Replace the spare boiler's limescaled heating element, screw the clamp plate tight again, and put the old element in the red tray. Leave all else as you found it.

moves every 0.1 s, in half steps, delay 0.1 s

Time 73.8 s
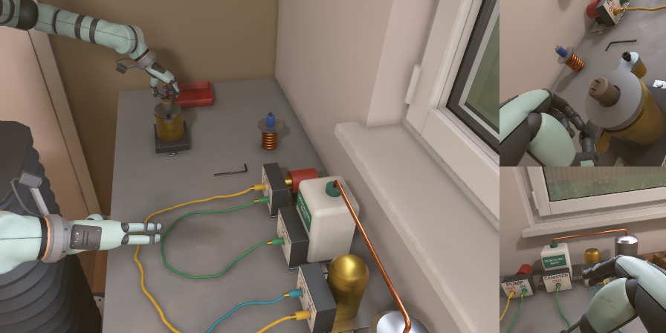C539 R452629363521561576597498475080t513490603i518589604m503590605e362625295 L438663521499600500403498523006t514474591i515447591m505464562e346600530

L502494497498606499500
L501496496498606499500
L501496496497606500500
L501496496499608502500
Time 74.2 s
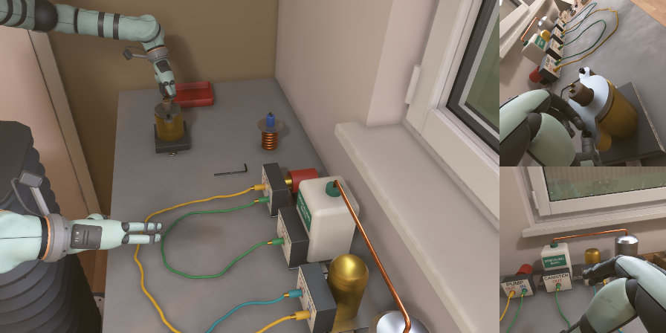C539 R452629363521562576597498475080t513490603i518589604m503590605e362625295 L439662522500600500449500586006t514474591i515447592m505464562e361602527

L498496496502608501500
L498496496502606501500
L497496498503606502500
L495496496504608501500
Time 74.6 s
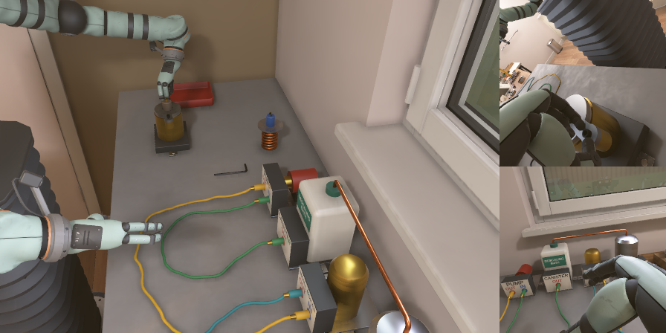C539 R453629363521562576597498475080t513490603i518589604m503590605e362625295 L439662521501600498526501596006t514474591i515447592m505464562e384600517

L495496496504608501500
L496496499503602502500t500498500i500503500
L497496500503566502500t500495500i500506500
L497496500502524501500
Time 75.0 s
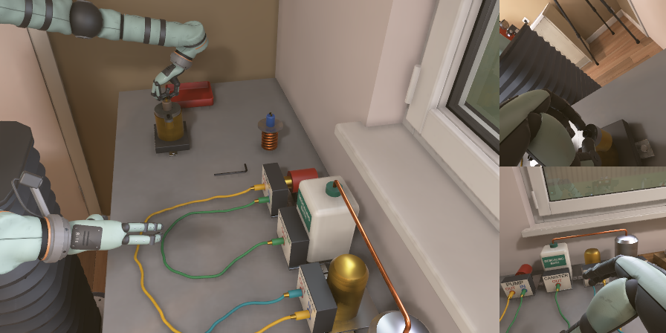C539 R453629362521561576597498475080t513490603i518589604m503590605e362625295 L439662520500600499587500549005t514473591i515448592m505464562e395598508

Li500501499
Lt500497500
Lt501500499i501504498
Lt501495496i502510496m500500498
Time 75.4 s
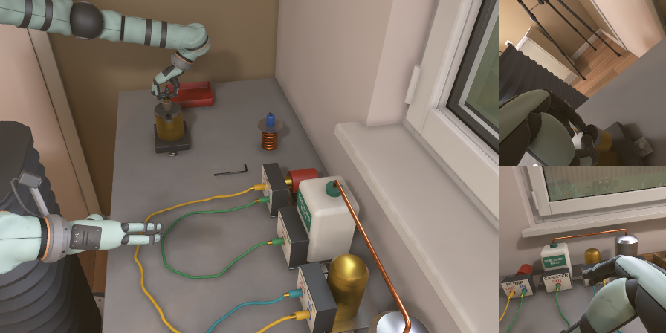C539 R452629363521561576597498475080t513490603i518589604m503590605e362625295 L439662521500600499592500539000t514469591i515450592m505464562e395598508

Lt502490493i503514492m500500497
Lt502488492i503516490
Lt502487492m500500497
hold
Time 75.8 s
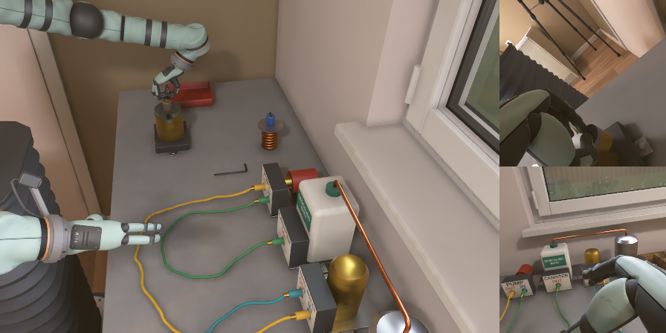C539 R452629362521561576597498475080t513490603i518589604m503590605e362625295 L439662520500600500592501539000t515469589i515452592m505463559e395598508

Lm500500497
hold
L499498502500496500500
L499498502501456498500m500500498
L499498502501410498500
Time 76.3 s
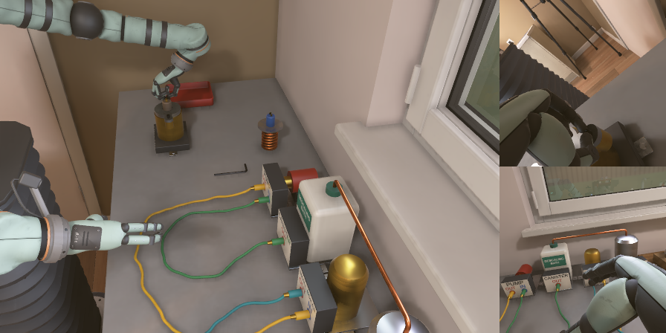C539 R452629362521561576597498475080t513490603i518589604m503590605e362625295 L439662520500600500590500544000t515468590i515452592m505463556e396598508

L499498504500386500500
L499498504500382500500m500499498
L498498503500382500500
L498498503500380500500
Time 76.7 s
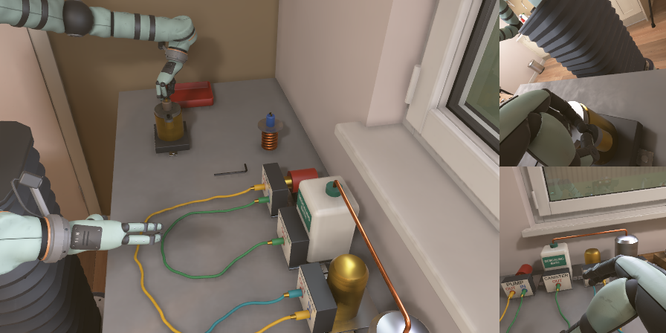C539 R452629363521561576597498475080t513490603i518589604m503590605e362625295 L439662521500600500527500596000t516469590i515452592m505463554e386599515

L496498502500380500500e382510552
L496498502500380497500
L496498502500382497500
L494498501500382500500
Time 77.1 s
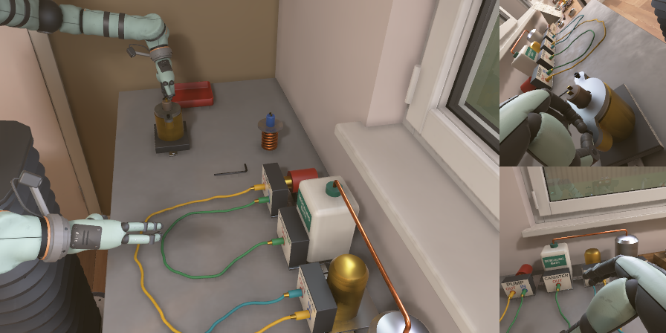C539 R452629363521561576597498475080t513490603i518589604m503590605e362625295 L439662522499600501442499581000t516469590i515452592m505462553e362602526

L494498501500386500500
L495498496500396497500e447494508
L496500492500396497500e456556475
L498500493500388497500e471592452
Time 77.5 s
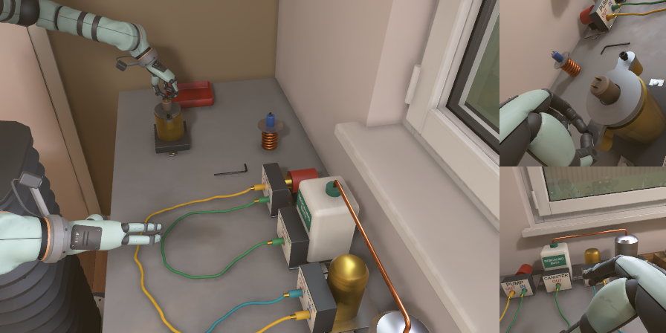C539 R452629363521561576597498475080t513490603i518589604m503590605e362625295 L438662522498600501401498512000t515469590i515452592m505462553e346598531

L498498496500380497500
L498498496501378498500
L501498496501380498500
L501498496503382500500t502487493e571588393
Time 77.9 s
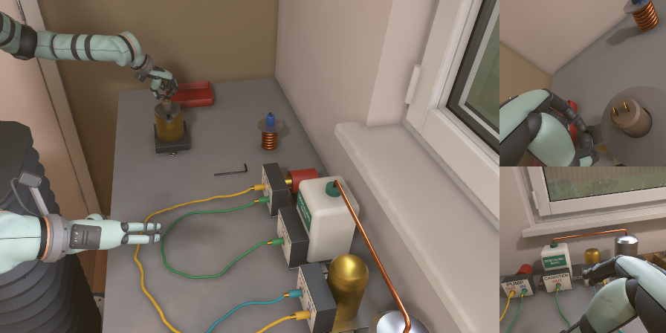C539 R452629363521561576597498475080t513490603i518589604m503590605e362626295 L438662522499600499428499431000t514469590i516452592m505462553e345617519

L501498496503412500500t501493497i501507496
L501498496503460500500t500499500i500499500
Lt500501500
L500498497500498500500t501502500i500498500
